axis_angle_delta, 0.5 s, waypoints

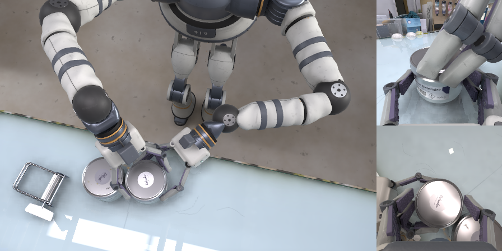R 590 -29 71, 34 44 -83, 79 -61 0, 96. L 580 -21 29, 74 -63 -24, -65 -76 0, 93. Camera 729 95 835, -35 -7 -93, -22 98 1

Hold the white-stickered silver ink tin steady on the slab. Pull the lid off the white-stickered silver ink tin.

right position: -0.1 0.1 2.9; rotation: 0.97 -0.03 0.24 0.1; gripper: 7.4
left position: 0.0 -0.1 0.0; gripper: 7.4
